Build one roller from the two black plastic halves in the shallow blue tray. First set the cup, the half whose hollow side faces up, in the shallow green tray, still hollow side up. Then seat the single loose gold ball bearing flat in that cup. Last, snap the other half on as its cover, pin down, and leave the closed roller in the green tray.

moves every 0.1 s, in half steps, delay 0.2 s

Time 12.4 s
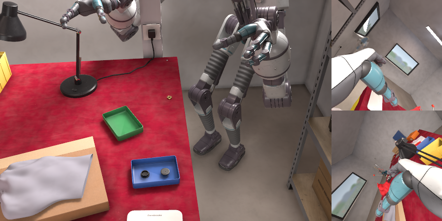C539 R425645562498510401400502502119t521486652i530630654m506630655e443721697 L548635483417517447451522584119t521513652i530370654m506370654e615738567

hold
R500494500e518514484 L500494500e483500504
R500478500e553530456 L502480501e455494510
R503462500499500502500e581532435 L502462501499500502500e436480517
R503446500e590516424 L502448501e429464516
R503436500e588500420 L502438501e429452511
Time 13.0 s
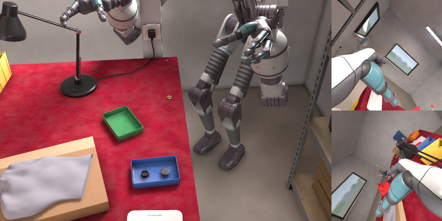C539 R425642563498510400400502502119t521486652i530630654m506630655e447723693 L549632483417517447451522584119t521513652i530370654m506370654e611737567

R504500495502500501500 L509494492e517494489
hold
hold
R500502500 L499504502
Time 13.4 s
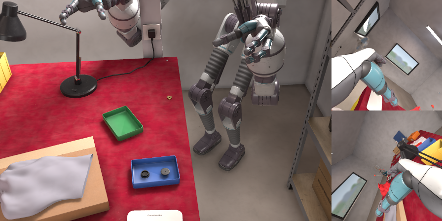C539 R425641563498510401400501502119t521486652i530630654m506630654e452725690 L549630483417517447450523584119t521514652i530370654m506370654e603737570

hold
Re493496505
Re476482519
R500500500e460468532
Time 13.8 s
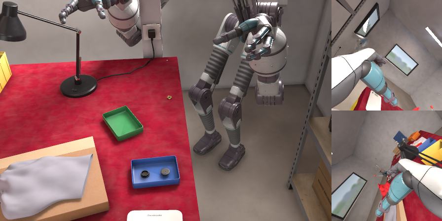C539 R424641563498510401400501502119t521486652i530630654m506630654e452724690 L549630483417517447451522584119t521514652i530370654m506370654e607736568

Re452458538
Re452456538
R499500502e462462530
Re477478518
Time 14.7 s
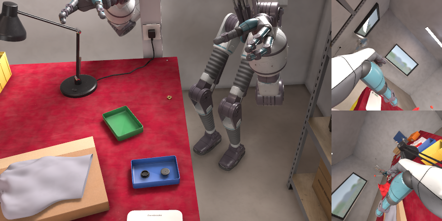C539 R424641563498510401400501502119t521486652i530630654m506630654e440714699 L549630483417517447451522584119t521514652i530370654m506370654e607736568

Li494500499m501562475
Li493500499m502565452
Lm502543447
Lm502517466
hold
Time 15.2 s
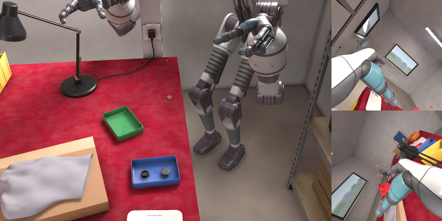C539 R424641563498510401400501502119t521486652i530630654m506630654e440714699 L549630483417517447451522584094t521514652i524371653m507428632e607736568

Lm501503493
L498500499t500499500i499508502m500501495
L491506495500500497500t500496501i500512502
L478514489498502493500t500493501i500514501
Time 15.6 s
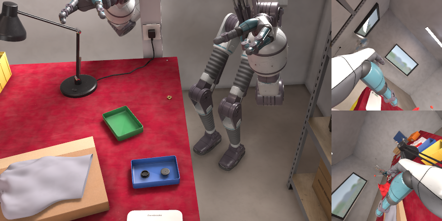C539 R425641563498510401400501502119t521486652i530630654m506630654e440714699 L549630483417516447451522584086t522514652i522371653m509445597e607736568

L457526480494504485500t500490501i500512500
L438538471490506478500t500489501i500510500
L423546464484510469500t500489500i500510500
L414552459484512460500t500489500i500511494e547480472
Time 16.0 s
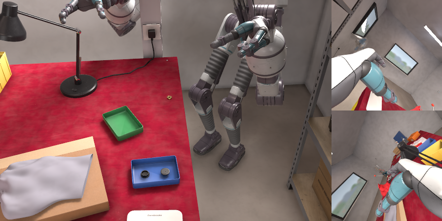C539 R425641563498510401400501502119t521486652i530630654m506630654e440714699 L545633481417520447453526584071t522507653i522386654m508446593e608736568

L411554457482514453500t500489500i501511488
L411554457483516452500t500491498i502510484
R500502500 L411556460483518452500t500490492i502509486
L414558462486518452500t501489485i502509492
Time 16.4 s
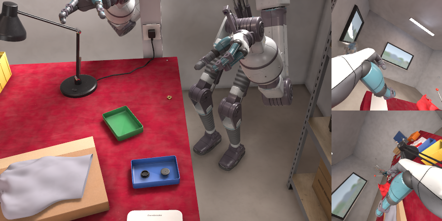C539 R425641563498510401400501502119t521486652i530630654m506630654e440714699 L528643473421536450468546583050t522493653i522401649m508446593e615732563

L419562463489518454500t502489482i502510497e527444437
L421564463492518457500t502491487i501503500e516444438
L426568467495516456500t501491493i501503500e505446444
L428570471496516458500t500491498i500502500e493450450
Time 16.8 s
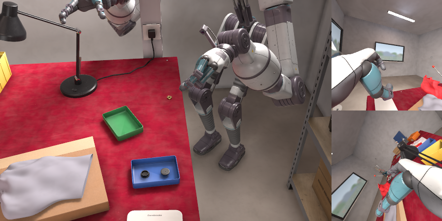C539 R425641563498510401400501502119t521486652i530630654m506630654e440714700 L511656466431556454496560580030t523479640i525412635m508446593e621722551

L434572473499516460500t499501503i500504499m500500499e486454454
L437578476501516462500t500506501i500501500e479460459
L444578479504514464500t500504499e475464464
L450582482507514464500t501497498
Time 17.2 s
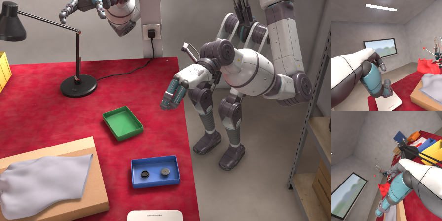C539 R425641563498510401400501502119t521486652i530630654m506630654e440714700 L497671459445573459522560577019t524470634i526416635m508446593e620713541

L458584485508512465500t500493499i500501500
L462586489511512468500t501494498i501508497m500500498
L468588494514510470500t500500499i500501500m500500501
L475588495517510470500t500498500i500498500m500500501
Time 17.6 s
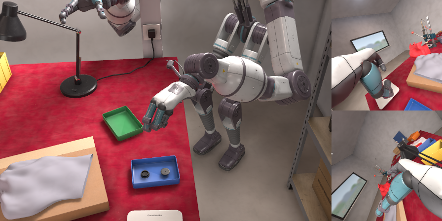C539 R425641563498510401400501502119t521486652i530630654m506630654e440714699 L488688456462586466542549576020t524471634i526416635m508446592e615706535

L483588499519508471500
L486586501520508473500
L493586505521506475500
L498584506521504478500e473492495
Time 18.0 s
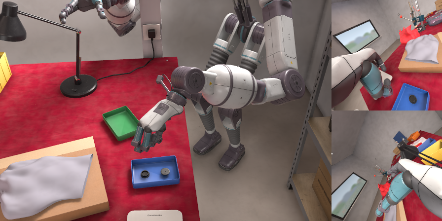C539 R425641563498510401400501502119t521486652i530630654m506630654e440714699 L483706455479595478556530577017t524468633i526417635m508446593e607703532

L504578508518502481500e480496499
L504568508516500484500e483500502
L505550507512500492500
L503536505508500494500
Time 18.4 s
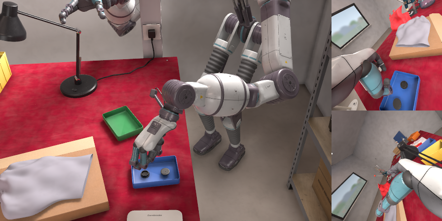C539 R425641563498510401400501502119t521486652i530630654m506630654e440714699 L483724457494600492562510578016t524467633i526416635m508446593e602702531

L503516503
L500506503501500498500
hold
L500500500
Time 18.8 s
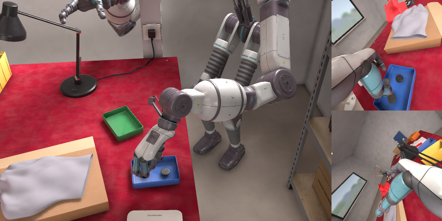C539 R425641563498510401400501502119t521486652i530630654m506630654e440714699 L484731458499600499562502578016t524467633i526416635m508446593e600703532

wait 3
L492512509500498500500
L486524517500496500500
L479538525500496500500
L479538522499496502500
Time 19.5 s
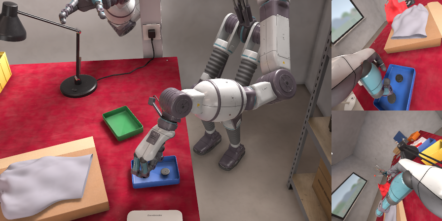C539 R425641563498510401400501502119t521486652i530630654m506630654e440714700 L483732459499600499562502579016t524467633i526416635m508446593e600703532

L485540518
L492534509500498500500
L499528502
L500524500
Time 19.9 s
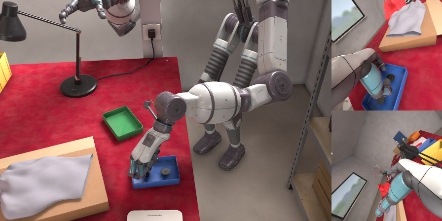C539 R425641563498510401400501502119t521486652i530630654m506630654e440714699 L479740463499600499560502580016t524467633i526416635m508446593e597707535

hold
L500506500
Li500501501
L500502500
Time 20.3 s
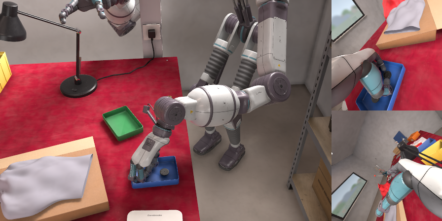C539 R425641563498510401400501502119t521486652i530630654m506630654e440714700 L479744463499600499559502581016t524467633i526416635m508446593e597709537

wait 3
L499502502t500499500i500502500
Lt500495500i501506500
hold
Li501505500
Lt500500499i500502499
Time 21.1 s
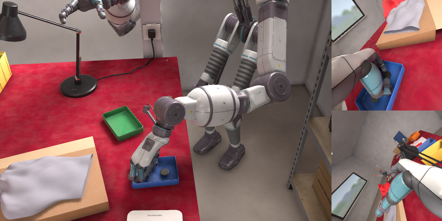C539 R425641563498510401400501502119t521486652i530630654m506630654e440714699 L479744464499600499559502581012t524465634i526420636m508446593e597709537

L500502500t500498498i500504498m500500497
Lt500497498m500501496
Lt500495498i500504498
Lm500500496
Lm500500496
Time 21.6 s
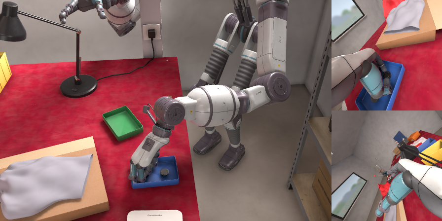C539 R425641563498510401400501502119t521486652i530630654m506630654e440714699 L479744464499600499559502581012t524466634i526421636m508446590e597709537

L500498500i501505498m500500496
Lm500500496
hold
L500498500m500500496
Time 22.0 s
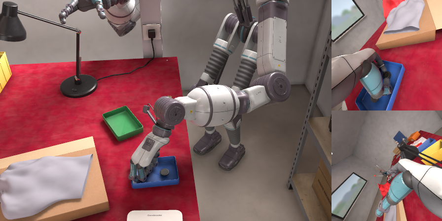C539 R425641563498510401400501502119t521486652i530630654m506630654e440714699 L479744464499600499559502581012t524466633i526421636m508446585e597709537

L500496500
L500494500m500499497
L500490500
L500476500
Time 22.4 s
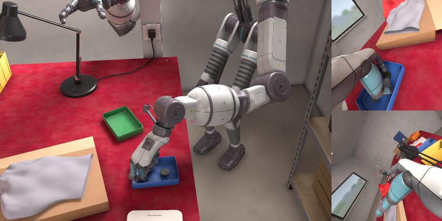C539 R425641563498510401400501502119t521486652i530630654m506630654e440714699 L479744464499600499559502581012t524466633i526421636m508446581e597709537

L499460502
L492452519
L484454541
L475466570500496500500e492506506
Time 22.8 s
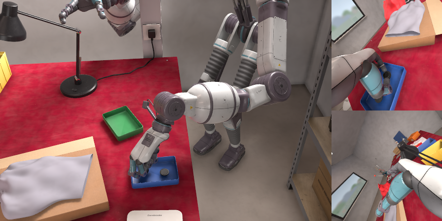C539 R425641563498510401400501502119t521486652i530630654m506630654e440714699 L479738464499600499559502581013t524466633i526421636m508445580e597708536

L469480587500492500500
L465492598501486498500
L462498601501480498500
L462498604501472498500
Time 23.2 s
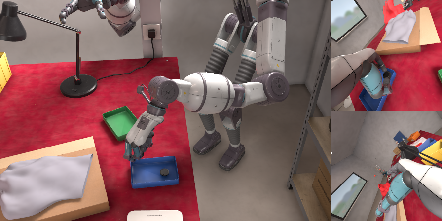C539 R425641563498510401400501502119t521486652i530630654m506630654e440714700 L474732478498600498556502583013t524466633i526421636m508445580e595709537

L462502604500470500500
L462502601498468499500e441526539
L464506600500470497500
L465508598500472497500
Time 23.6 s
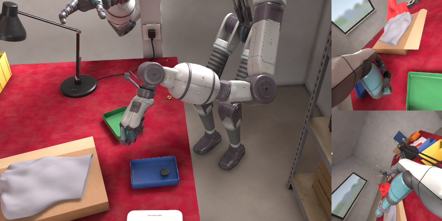C539 R425641563498510401400501502119t521486652i530630654m506630654e440714699 L467732499498600498540502592012t524466633i526421636m508445580e587715544

L466512597501474498500
L467516590501480498500
L471518578500488497500e459514536
L479520556500494497500
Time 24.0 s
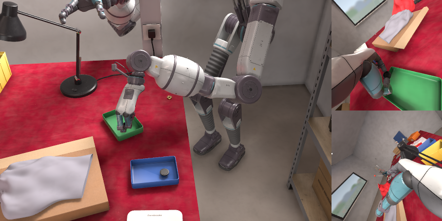C539 R425641563498510401400501502119t521486652i530630654m506630654e440714699 L460733518499600498522502598012t524466633i526421636m508445580e576721553

L486518535
L493512518
hold
hold
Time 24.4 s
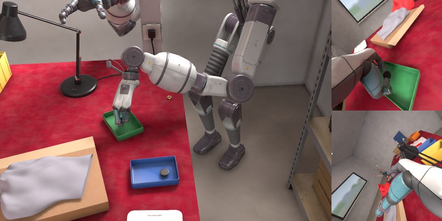C539 R425641563498510401400501502119t521486652i530630654m506630654e440714699 L456737528500600498518502598012t524466633i526421636m508445580e569723559

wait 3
L496510499500498500500
L493520496500496500500
L494526498500494500500
L496524499499492502500
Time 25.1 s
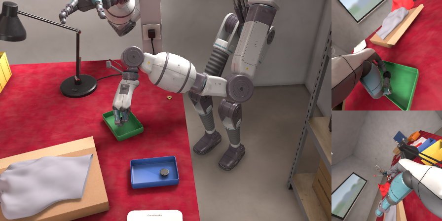C539 R425641563498510401400501502119t521486652i530630654m506630654e440714700 L456738528500600498517502598012t524466633i526421636m508445580e569723560

L499522502499492502500
L499518502500494500500t500497499i500504499
L500512500500496500500t500499500i500501500
Lt500501500i500499500
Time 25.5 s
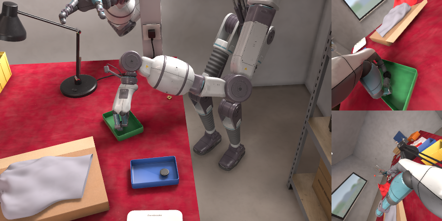C539 R425641563498510401400501502119t521486652i530630654m506630654e440714699 L455743528499600498513502599012t524466633i526421636m508445580e568725563

hold
Lt500502500i500498500
hold
Lt500504500i499495500m500501505
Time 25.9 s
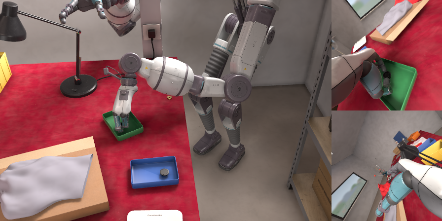C539 R425641563498510401400501502119t521486652i530630654m506630654e440714699 L455744528500600498511502599014t524466634i526420636m508445580e568725563

Lt500503500m500500507
Lt500501500m500500507
Lm500500507
Lm500500506
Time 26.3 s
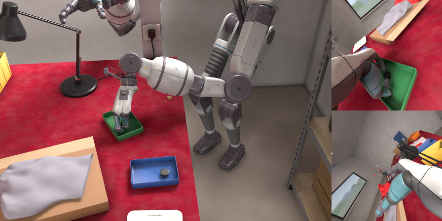C539 R425641563498510401400501502119t521486652i530630654m506630654e440714699 L455744528500600498511502599019t524470634i525416636m508446584e568725563

L500504500
L500508500
L500512500m500500501
L502514501i500499500
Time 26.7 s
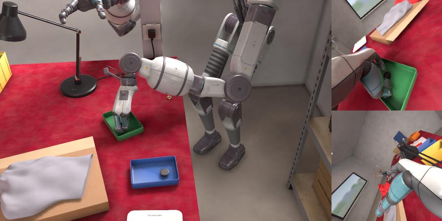C539 R425641563498510401400501502119t521486652i530630654m506630654e440714699 L455744528499600498511502599019t524469634i525415636m508446592e568725563

L502514501
hold
hold
hold
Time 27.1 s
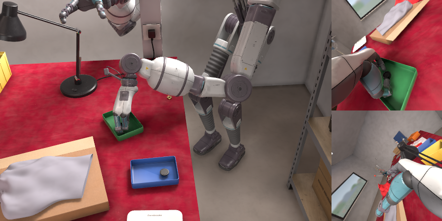C539 R425641563498510401400501502119t521486652i530630654m506630654e440714700 L455745528499600498511502599019t524469633i525414634m508446592e568726564

hold
L500494500e499494492
L502474501t500501501
L506448505t500501500
L514432514499500502500t500498500i500502500
L531424528493504512500t500499500i500501500
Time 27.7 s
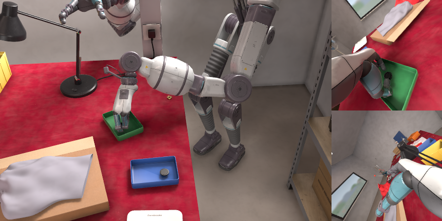C539 R424641563498510401400501502119t521486652i530630654m506630654e440714699 L455742528499600498511502599019t524469634i525414635m508446592e568725562

L546426538484508523500t501495498i501505498m500500499e565516491
L561436548472514539500t500499500i500501500m500500501e613530493
L570442556465522549500i500501500
L581462568462528546500t500495499i501506499m500500498
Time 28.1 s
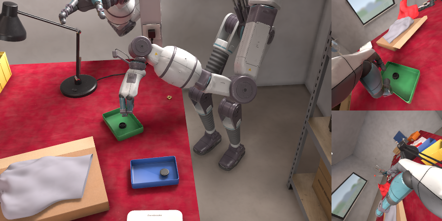C539 R424641563498510401400501502119t521486652i530630654m506630654e440714700 L461727534488599490514511598015t524467633i526417634m508445592e573726561

L587472573465532536500t500501500i500501500m500501500e676514498
L589494577475534518500t500499500i500501500m500501500e661496491
L588510576484536500500m500500501e638480485
L583528572497536479500i500499501e600472477
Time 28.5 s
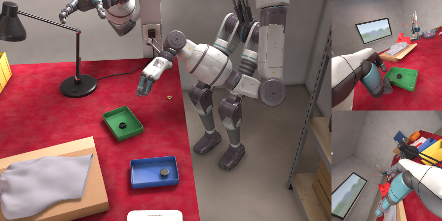C539 R425641563498510401400501502119t521486652i530630654m506630654e440714700 L476718546458586472525540588012t524465633i526420634m508446592e604731561

L577538564506534461500e564466467
L566550558518532447500e522468464
L559556552526528441500e493474468
L551560545526520447500e484488479
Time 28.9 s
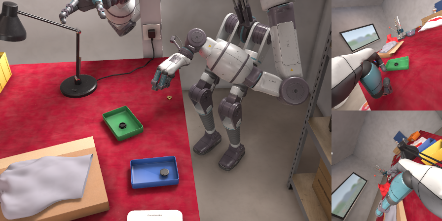C539 R425641563498510401400501502119t521486652i530630654m506630654e440714700 L492724560467592480550536579013t524465633i526418635m508446592e625726557

L545558537522514458500
L532548527513506475500
L521532518
L509518511503500497500
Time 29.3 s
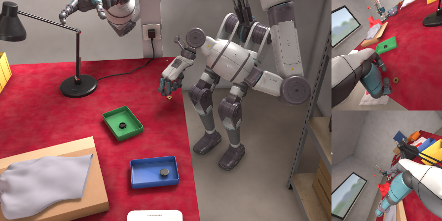C539 R424641563498510401400501502119t521486652i530630654m506630654e440714699 L503736570496600497567505574013t524465633i526418635m508446592e625723553

hold
hold
hold
hold
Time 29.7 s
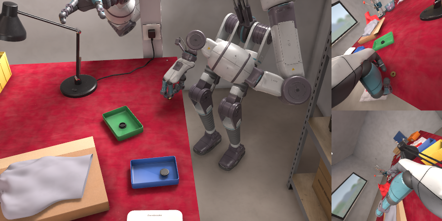C539 R424641563498510401400501502119t521486652i530630654m506630654e440714699 L505739572499600499567502574013t524465633i526418635m508446592e626724554

L491504505
L481512510
L478520513
L483524511
L489524507
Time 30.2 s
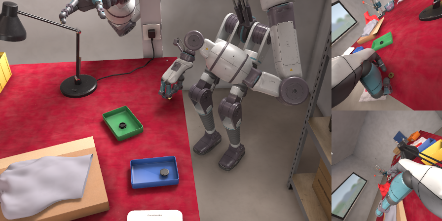C539 R425641563498510401400501502119t521486652i530630654m506630654e440714699 L503740573499600499567502574013t524465633i526418635m508446592e624725555

L496520502
L501512498
hold
hold
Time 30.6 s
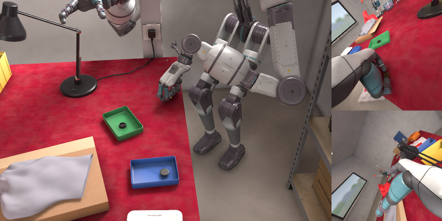C539 R425641563498510401400501502119t521486652i530630654m506630654e440714699 L501745574499600499567502574013t524465633i526418635m508446592e623727557

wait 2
Lt500497500i500504500
Lt500495500i501505500
Li501505500
Li501505500
Li500505500
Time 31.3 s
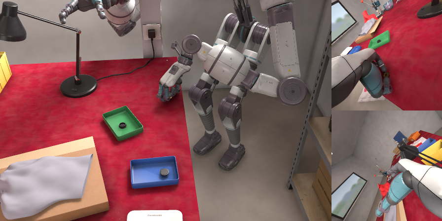C539 R425641563498510401400501502119t521486652i530630654m506630654e440714699 L501745574499600499567502574009t524463633i526421635m508446592e624727557

Lt500504500i500501500
Lt500501499i500501498m500500499
Lt500499499i500502498m500501496
Lt500496499i500504499
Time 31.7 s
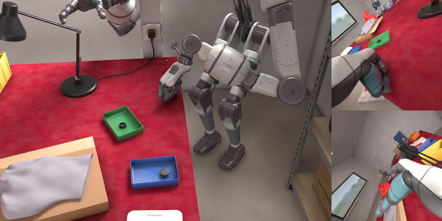C539 R425641563498510401400501502119t521486652i530630654m506630654e440714699 L501745574499600499567502574006t524462633i527425636m508446592e624727557

Lm500500496
Lm500500496
L500500500m500500496
Lm500500496
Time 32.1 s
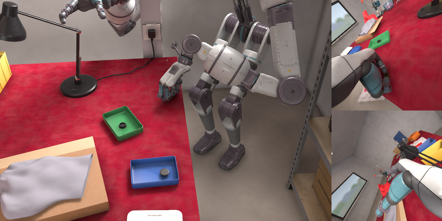C539 R425641563498510401400501502119t521486652i530630654m506630654e440714699 L501745574499600499567502574005t524462633i527426635m509447589e624727557

L500498500m500500496
hold
L500498500t501495499i501504499m500499498
L500496500
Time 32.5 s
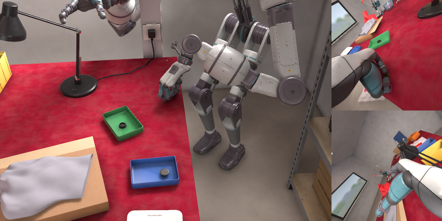C539 R425641563498510401400501502119t521486652i530630654m506630654e440714699 L501745574499600499567502574006t524462633i527426635m509446584e624727557

L500494500t500496499m500499499
L498484499t500497499i500503499m500500501e492492491
L497468497i500503498m500500502e483490486
L486452483m500500503
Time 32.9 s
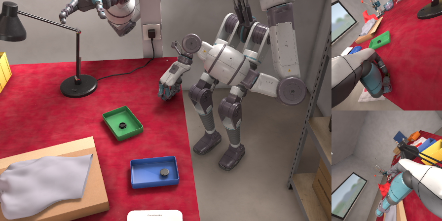C539 R425641563498510401400501502119t521486652i530630654m506630654e440714699 L501744574499600499567502574005t524461634i527426636m509445581e623727557

L467448462500496500500
L448454441500488500500
L437470429501480498500i500501500m500500501e425492484
L432484422500474500500t500499500i500500501m500500509e422494487
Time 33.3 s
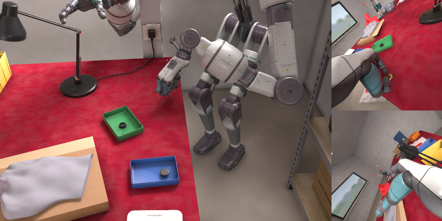C539 R425641563498510401400501502119t521486652i530630654m506630654e440714700 L498736570498600498566502575002t524459633i527429634m509445584e618725554

L430490418500468500500t500496500i500503501e420494493
L430498421497464500500t500495501m500500507e418498502
L430500421497464500500i501504500e418494504
L432508422497464500500t500496500i501504500e421494507
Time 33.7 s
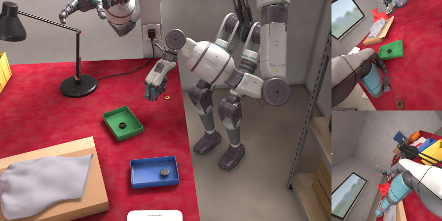C539 R425641563498510401400501502119t521486652i530630654m506630654e440714699 L485732555499600500553501585000t524458633i527429635m509446591e602724551

L448508438499470502500t499496500i500503500e440494507
L473508470t500496499
Lt500499500i499500500
L503500503497500500500t501499499i501503499m500500499
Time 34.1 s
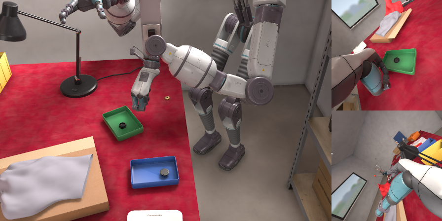C539 R424641563498510401400501502119t521486652i530630654m506630654e440714699 L472732540500600500531500595000t524453633i528434635m509446593e587723552

L502500501m500500496
hold
L500500500t500498499i500502499m500500496
L506490505495502509500m500500496
